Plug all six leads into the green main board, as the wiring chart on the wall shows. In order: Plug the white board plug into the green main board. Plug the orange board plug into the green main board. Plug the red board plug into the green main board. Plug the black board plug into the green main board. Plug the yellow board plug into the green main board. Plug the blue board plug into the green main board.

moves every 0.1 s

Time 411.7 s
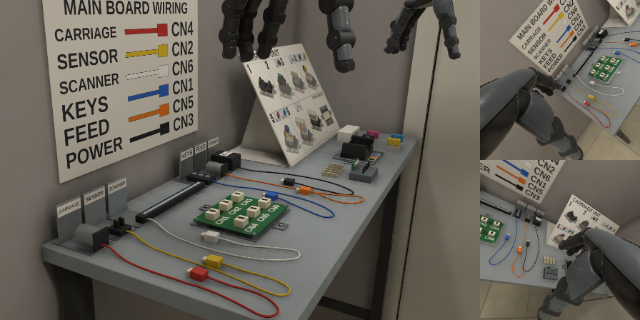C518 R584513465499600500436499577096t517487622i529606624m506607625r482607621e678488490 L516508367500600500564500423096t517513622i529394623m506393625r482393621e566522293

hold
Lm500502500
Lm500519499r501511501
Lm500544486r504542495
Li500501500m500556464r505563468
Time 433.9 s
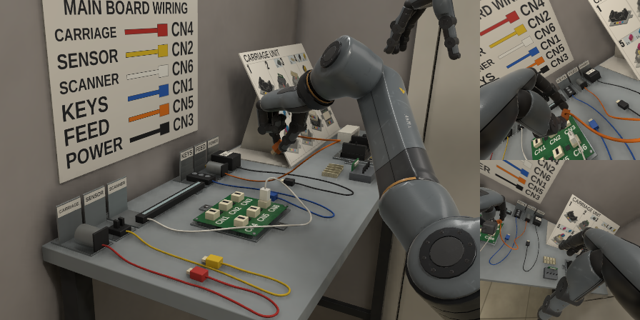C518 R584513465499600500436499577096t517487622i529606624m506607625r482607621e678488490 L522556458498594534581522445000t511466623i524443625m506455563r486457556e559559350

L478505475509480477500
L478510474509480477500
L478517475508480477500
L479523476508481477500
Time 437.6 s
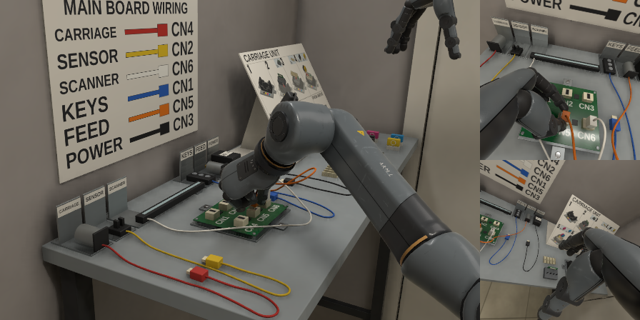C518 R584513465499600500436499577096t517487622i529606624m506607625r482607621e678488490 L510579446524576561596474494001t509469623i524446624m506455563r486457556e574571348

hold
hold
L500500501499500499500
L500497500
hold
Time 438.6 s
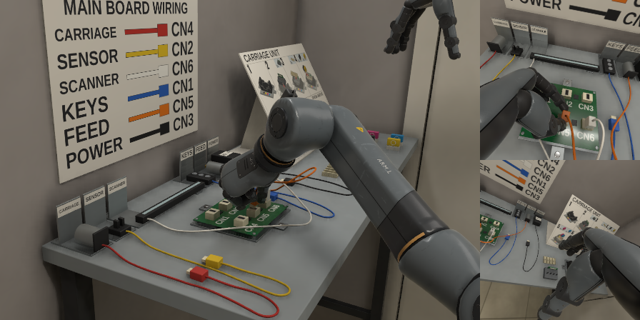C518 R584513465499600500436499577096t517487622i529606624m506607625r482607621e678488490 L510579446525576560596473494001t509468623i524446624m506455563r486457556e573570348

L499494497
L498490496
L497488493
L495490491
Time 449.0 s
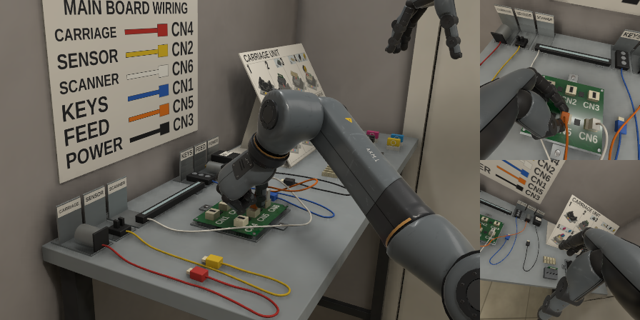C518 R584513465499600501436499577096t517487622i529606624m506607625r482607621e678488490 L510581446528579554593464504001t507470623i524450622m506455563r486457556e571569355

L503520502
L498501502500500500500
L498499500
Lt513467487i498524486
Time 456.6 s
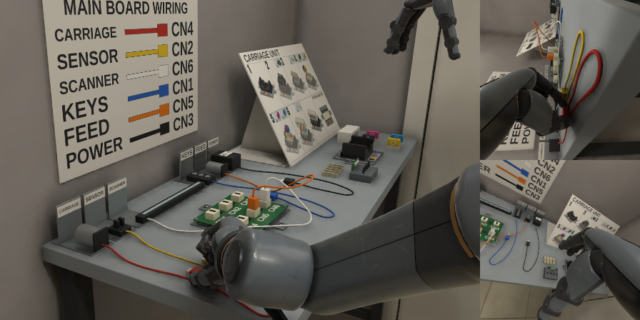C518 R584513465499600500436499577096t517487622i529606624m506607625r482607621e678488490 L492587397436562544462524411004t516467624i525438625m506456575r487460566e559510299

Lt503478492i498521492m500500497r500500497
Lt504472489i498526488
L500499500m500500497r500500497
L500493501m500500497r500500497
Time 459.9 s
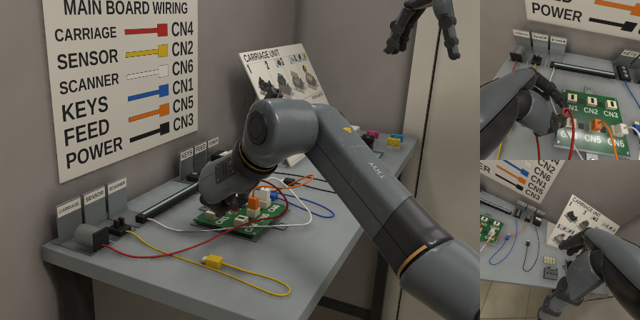C518 R584513465499600500436499577096t517487622i529606624m506607625r482607621e678488490 L502575432525576561597475491000t512463623i525440624m506455564r486457556e570567337

L503501501500498499500
L505501502500497499500
L506501502500497499500
L505501503500497499500
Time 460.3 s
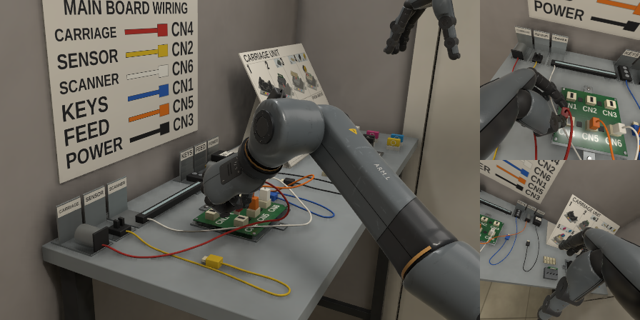C518 R584513465499600500436499577096t517487622i529606624m506607625r482607621e678488490 L504576432523575561596474495000t512463623i525440624m506455564r486457556e572568337

L504502504500497499500
L503502505500497499500
L503502504
L502503504
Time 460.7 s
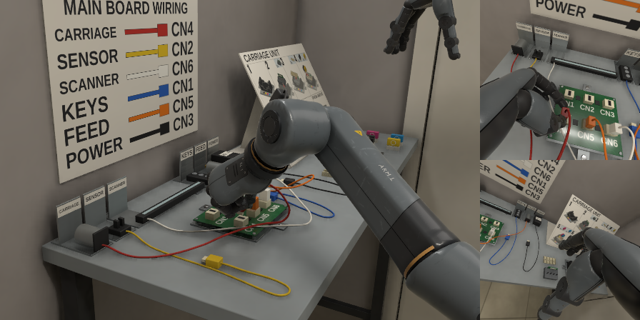C518 R584513465499600500436499577096t517487622i529606624m506607625r482607621e678488490 L505577434522575562596473498000t512463623i525440624m506455564r486457556e572569338

L502505503
L501505502
L500505502e499499498
L499505502
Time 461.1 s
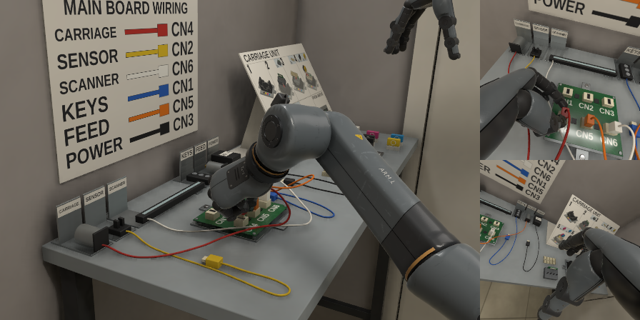C518 R584513465499600500436499577096t517487622i529606624m506607625r482607621e678488490 L506578435522575562596473499000t512463623i525440624m506455564r486457556e573569339

L500506501
L500507500
L500508500
L500510501
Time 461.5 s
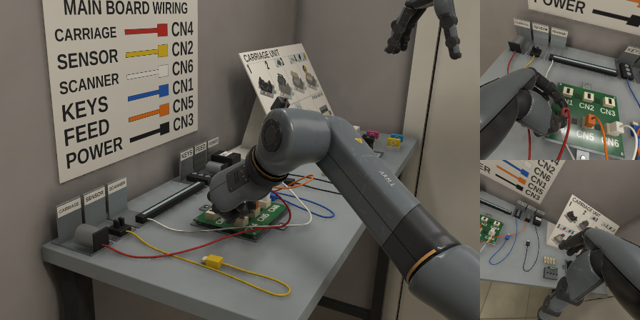C518 R584513465499600501436499577096t517487622i529606624m506607625r482607621e678488490 L505580435522575563596474498000t512464623i525440624m506455564r486457556e573569338

L501512502
L501514502
L501515502
L501516502
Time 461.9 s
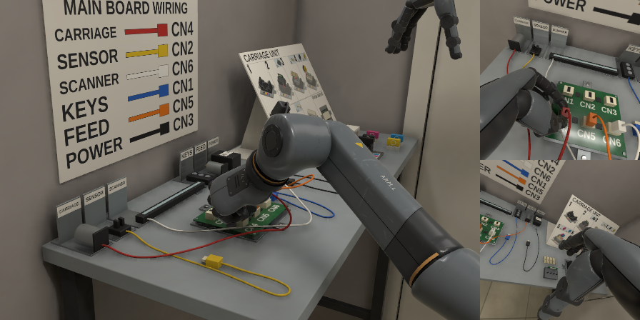C518 R584513465499600501436499577096t517487622i529606624m506607625r482607621e678488490 L506581435521575563597474498000t513465623i525441624m506455564r486457556e574570338

L501515502
L501517502t506475490
L501519502
L499501501499500499500
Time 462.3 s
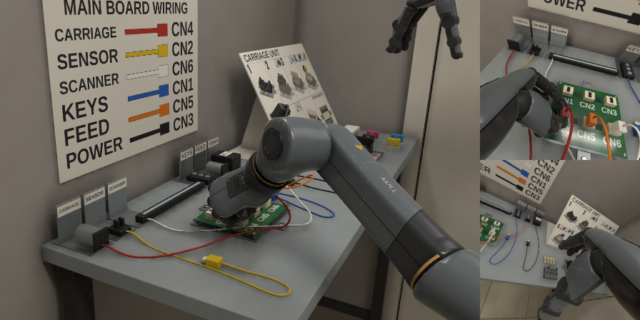C518 R585513465499600501436499577096t517487622i529606624m506607625r482607621e678488490 L505582435521574564597475498001t513465623i525441624m506455564r486457556e574570338

hold
L500502501
hold
hold
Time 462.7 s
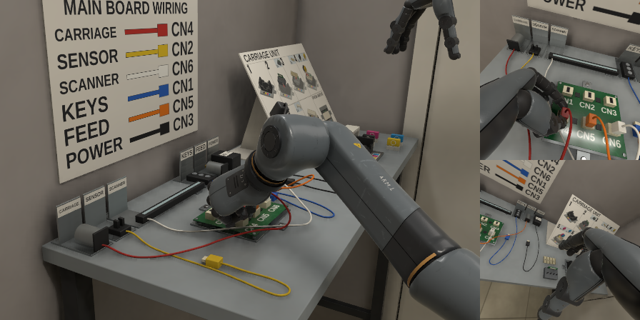C518 R584513465499600500436499577096t517487622i529606624m506607625r482607621e678488490 L505581436521575563596474498000t511465623i525441624m506455564r486457556e574570338

hold
L501499499499500499500t509474490
L501497499
L501497500499500500500
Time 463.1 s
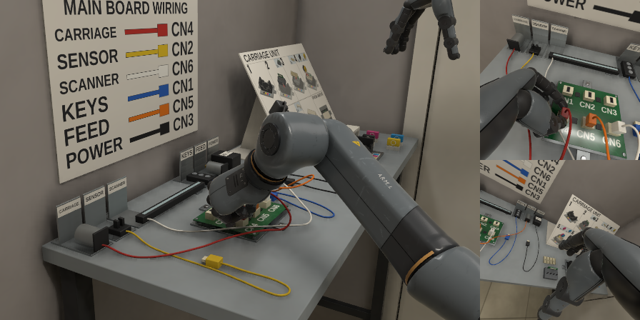C518 R584513465499600500436499577096t517487622i529606624m506607625r482607621e678488490 L505581436522575562596473499000t511465623i525441624m506455564r486457556e573570339

hold
hold
L501499499t505487496i499512495
L501499500t500501500i500501500
Li500499500
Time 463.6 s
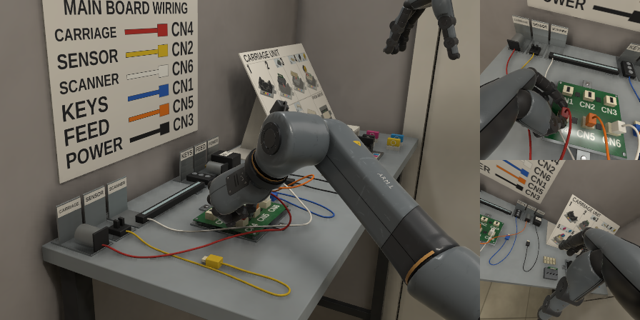C518 R584513465499600500436499577096t517487622i529606624m506607625r482607621e678488490 L505581436522575562596473499001t511465623i525440624m506455564r486457556e573570339

Lt500502500i500499500
L500494498t500502500i500499500
L499486497t500503500i500499500
L499472497499502502500t503510500i501492499m500501504r500501504
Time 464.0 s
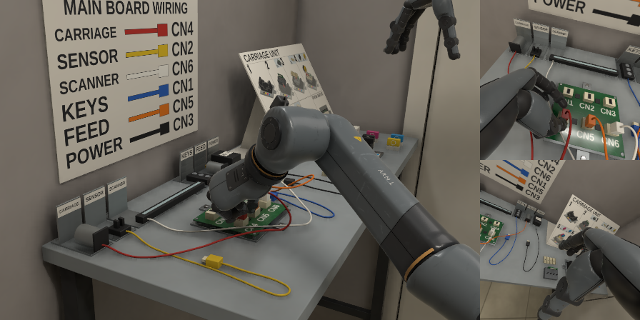C518 R584513465499600500436499577096t517487622i529606624m506607625r482607621e678488490 L505579435522575562596473499004t510467623i525438625m506455564r486457556e572569339

L501462499498505505500t504509501i501491500m500500506r500502506
L505459509495510512500t505507500i501494500m500500506r500503507
L510461519492515518500m500500506r500501506
L514469527491517521500t502501500m500501505r500500504
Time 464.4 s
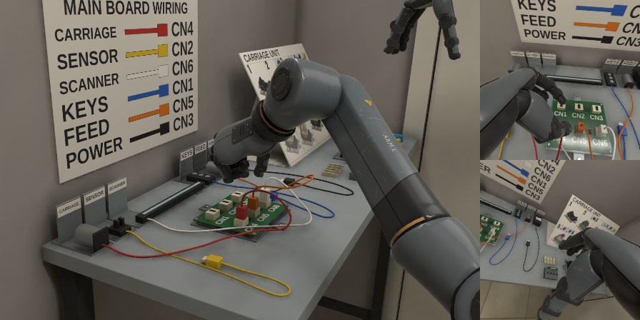C518 R584513465499600500436499577096t517487622i529606624m506607625r482607621e678488490 L506564437518581556598485489017t515476623i526430625m506455570r487460563e565564340

L515477530491519522500m500501504e481483507
L516485531491519522500r500500501e483484506
L516489531491519523500t501500500r500500501
L516493531491520523500
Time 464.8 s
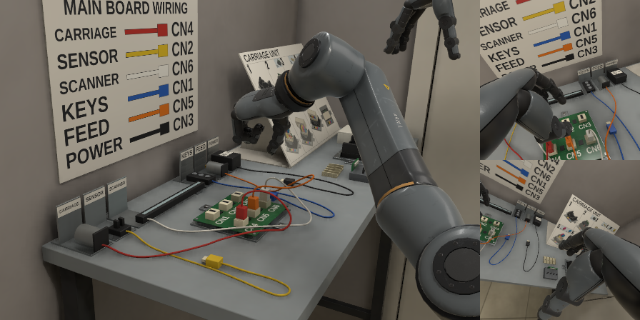C518 R584513465499600500436499577096t517487622i529606624m506607625r482607621e678488490 L513555451500592540590518459017t516477623i526430624m506457574r487460566e558557344

L516496531491520523500
L516499530491520523500
L517500529491520523500
L516502529490520523500
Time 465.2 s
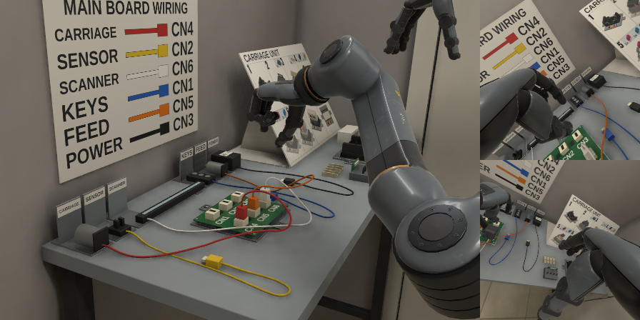C518 R584513465499600500436499577096t517487622i529606624m506607625r482607621e678488490 L519554462481593531567535435017t517477623i526430624m506457575r487460567e554552348

L516504529490520523500
L516507529491520523500
L516509529491520523500
L515512529491519522500
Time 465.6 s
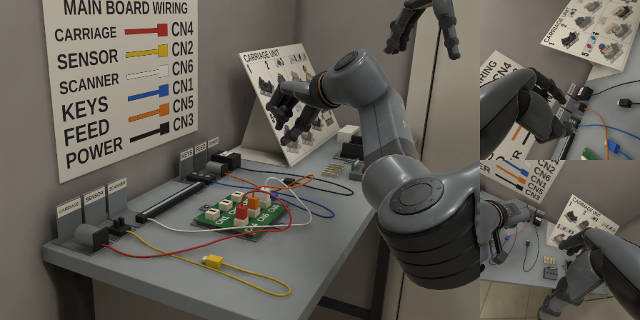C518 R584513465499600501436499577096t517487622i529606624m506607625r482607621e678488490 L526556476454585527525542413017t517477623i526430624m506457575r487460567e551548354

L516514529491519522500
L516519530492519522500
L515523529492519521500e499494517
L513528525492516518500e501497515
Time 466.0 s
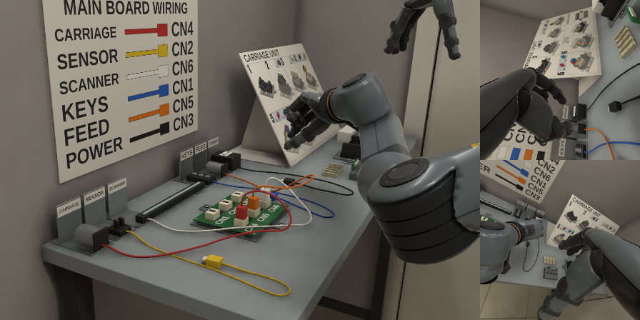C518 R584513465499600501436499577096t517487622i529606624m506607625r482607621e678488490 L532563489436570532487532406017t517477623i526430624m506457575r487460567e550546362

L510529519494513514500e504502513
L505525511497508508500e505506507
L502517505
L501510501500501500500
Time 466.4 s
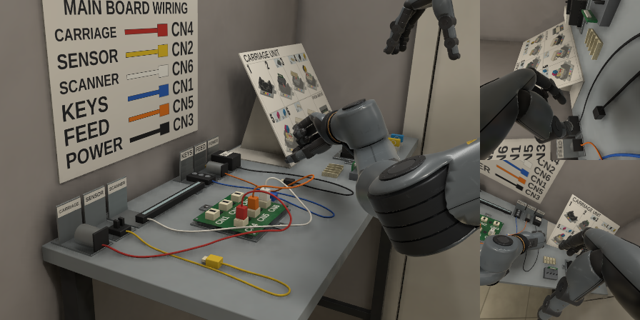C518 R584513465499600500436499577096t517487622i529606624m506607625r482607621e678488490 L535573495431562537472524407017t517477623i526430624m506457575r487460567e552548366

hold
hold
hold
L500508499499501499500
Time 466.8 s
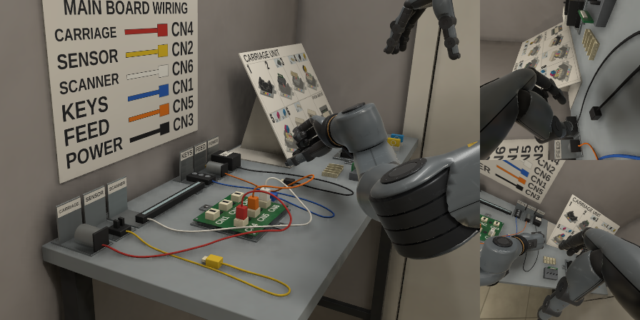C518 R584513465499600500436499577096t517487622i529606624m506607625r482607621e678488490 L535574495432563537471524407017t517477623i526430624m506457575r487460567e553548366

L501518498499502499500
L501524498499502499500
L500524498
L500518499
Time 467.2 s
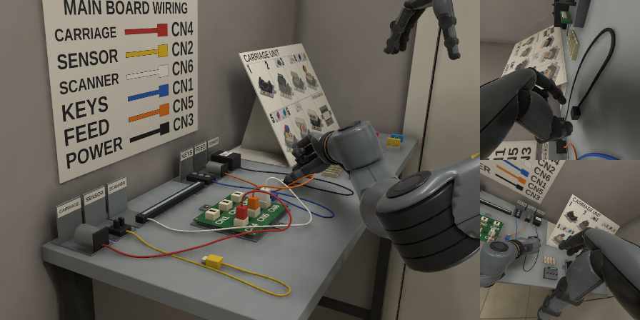C518 R584513465499600500436499577096t517487622i529606624m506607625r482607621e678488490 L535584494433564538469523408017t517477623i526430624m506457575r487460567e555551365

L501513499
hold
L500502500
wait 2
L500501500t500498500i500501500
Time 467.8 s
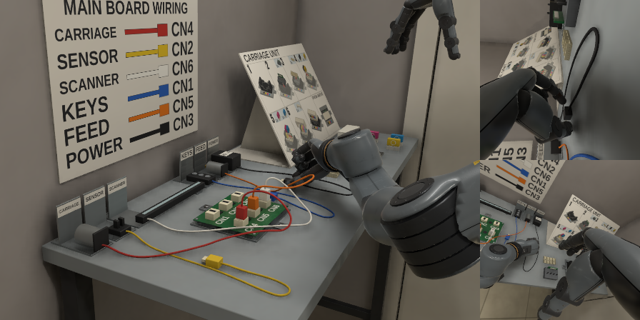C518 R584513465499600500436499577096t517487622i529606624m506607625r482607621e678488490 L535586494433564538469523408017t517477623i526430624m506457575r487460567e556553365

L500502500t500496500i500503500
hold
Lt500496500i500503500
Lt500497500i500503500
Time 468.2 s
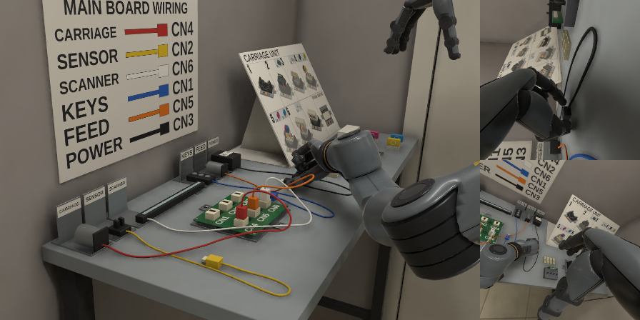C518 R584513465499600500436499577096t517487622i529606624m506607625r482607621e678488490 L535587494433564538469523408012t517473623i525433624m506457575r487460567e557553365

Lt500497500i500503500
Lt500497500i500503500
Lt500497500i500503500
Lt500497500i500503500
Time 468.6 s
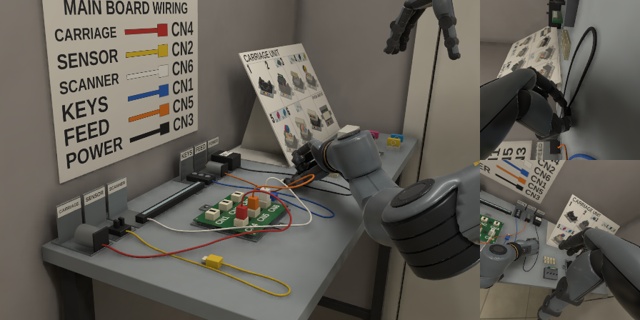C518 R584513465499600500436499577096t517487622i529606624m506607625r482607621e678488490 L535587494433564538469523408006t517469623i525437625m506457575r487460567e557553365

Lt500497500i500504500
Lt500497500i500504500
L500499500t501496499i500504499
L500493500t501487496i499512495m500500498r500500498
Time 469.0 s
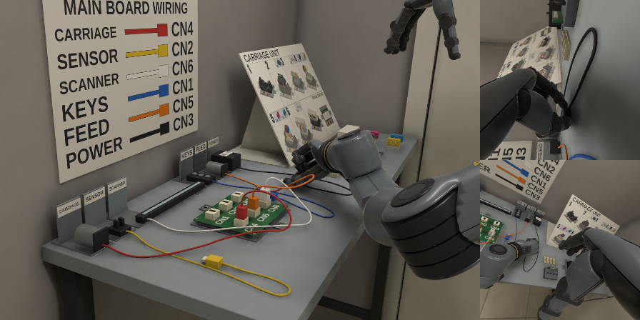C518 R584513465499600500436499577096t517487622i529606624m506607625r482607621e678488490 L535587494433564538469523408004t517468624i525439625m506457575r487460567e557553365

L499486500500499499500t502478491i498521490m500500497r500500497
L498475498502495494500t503476491i498522490
L495467496504490488500t505476491i498522490m500500497r500500497e492489498
L492463493506485482500m500500497r500500497e493491498
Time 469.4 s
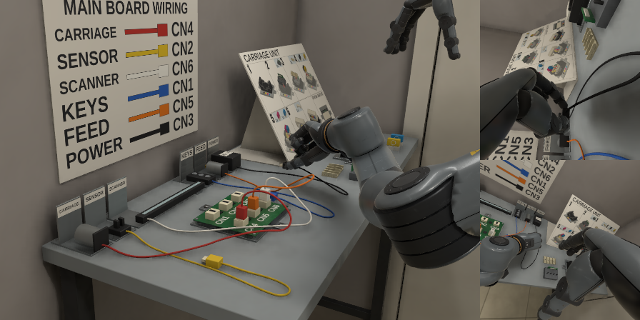C518 R584513465499600500436499577096t517487622i529606624m506607625r482607621e678488490 L534575493438571534482529406000t513465622i525440624m506456571r487460563e554550364

L488464489508481478500i498522490m500500497
L486468487508480476500m500500497r500500497
L484472485508480476500
L483477484508480476500t508477491m500500497r500499497
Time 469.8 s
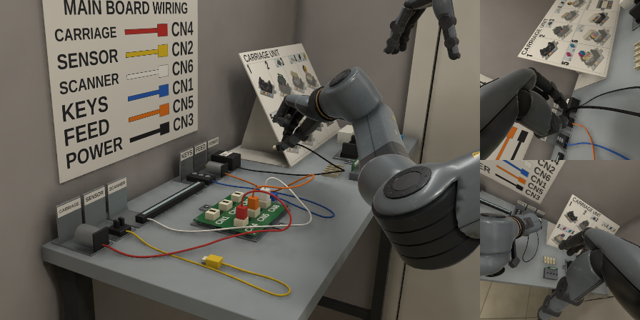C518 R584513465499600500436499577096t517487622i529606624m506607625r482607621e678488490 L528563487458586528522539411000t513465623i525440624m506456567r487460559e553549363

L482481482509479476500
L481484481509479476500m500500497r500499498
L479488480508479476500
L479491479508479476500
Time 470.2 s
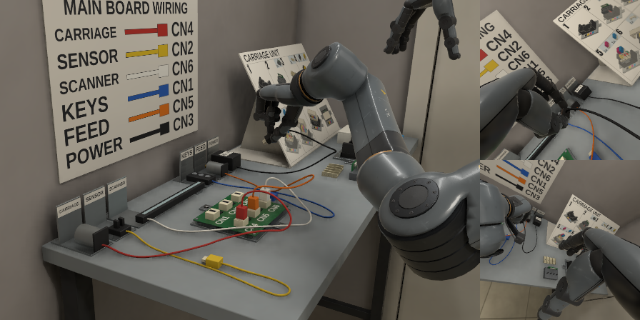C518 R584513465499600500436499577096t517487622i529606624m506607625r482607621e678488490 L520557478483594530561534429000t514465623i525440624m506456564r487458557e555552362

L479495478508480477500t508477491m500499499r500499499e503504496
L478498478508480477500e503504495
L477501477508479476500
L478507477508479476500
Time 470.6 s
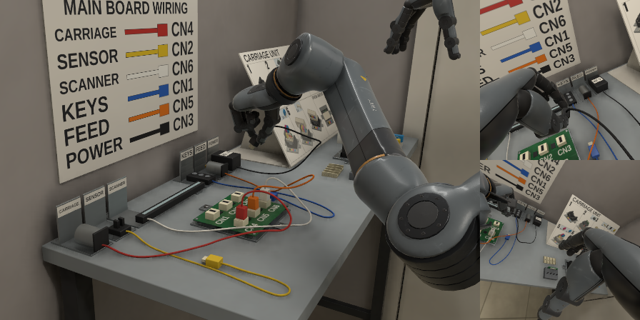C518 R584513465499600500436499577096t517487622i529606624m506607625r482607621e678488490 L512557469507592539588513455001t514465623i525440624m506455563r486457556e556554361

L478511477508480476500
L478518477508480477500
L481524479508481478500
L485530482507483481500
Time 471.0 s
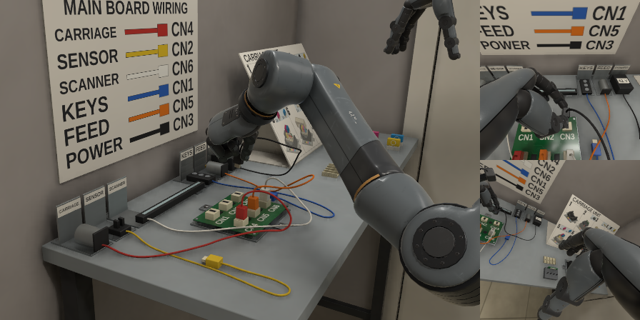C518 R584513465499600500436499577096t517487622i529606623m506607625r482607621e678488490 L503566460524581554597484482001t514465623i525440624m506455563r486457556e560559359

L489532488505487485500t509477491
L494527493503493491500
L498518497
L500509500
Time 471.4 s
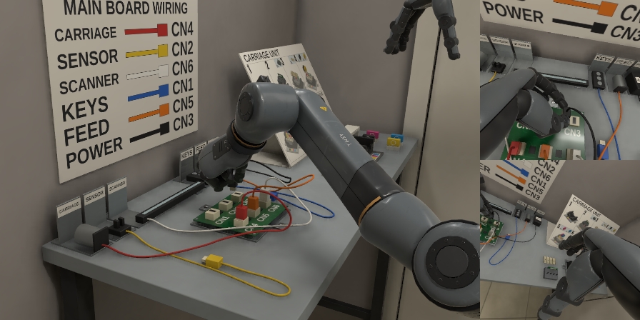C518 R584513465499600500436499577096t517487622i529606624m506607625r482607621e678488490 L501576458528576559596473489002t517466623i525440624m506455563r486457556e564562358

hold
hold
hold
L501499501500501501500
L502499503501504503500
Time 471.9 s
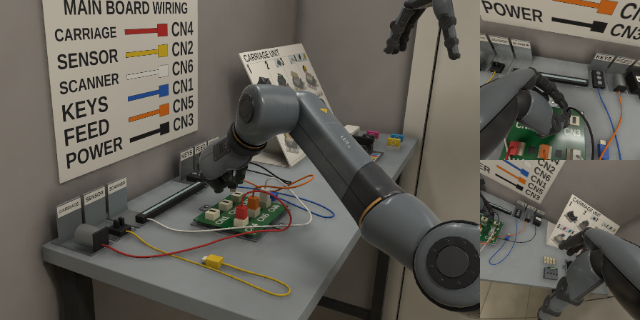C518 R584513465499600500436499577096t517487622i529606624m506607625r482607621e678488490 L501576458527576559596474489002t517466623i525440624m506455563r486457556e564563358

L502499504502507504500
L503499504502508504500
L503500504502508504500
L503501505502507503500
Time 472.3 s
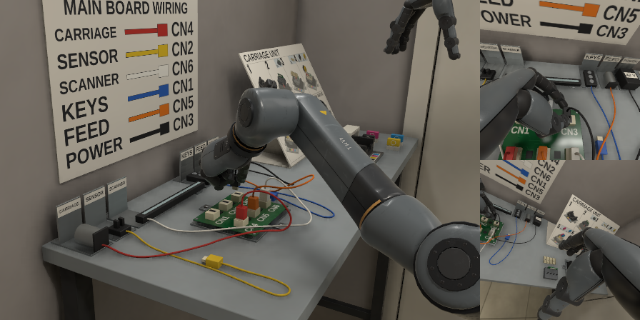C518 R584513465499600500436499577096t517487622i529606624m506607625r482607621e678488490 L503576460529576558596480478002t517466623i525440624m506455563r486457556e564563357

L502502505502507503500
L502503504502505502500
L502504503501502501500
L502504503
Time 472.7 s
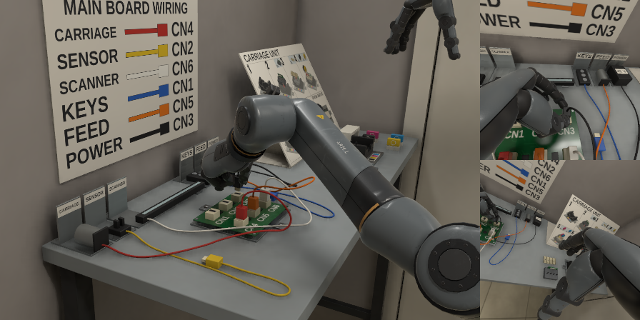C518 R584513465499600500436499577096t517487622i529606624m506607625r482607621e678488490 L504577462531576557594484471002t517466623i525440624m506455563r486457556e564563357

L501504503
L500504503
L499505502
L500505501
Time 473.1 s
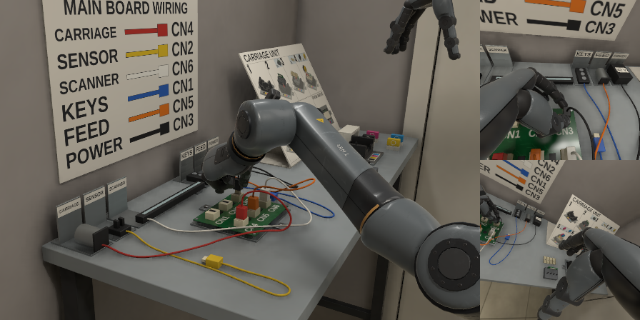C518 R584513465499600500436499577096t517487622i529606624m506607625r482607621e678488490 L504579463531576558594484471002t517466623i525440624m506455563r486457556e564563357

L501506500
L501508500
L501509501
L501511501
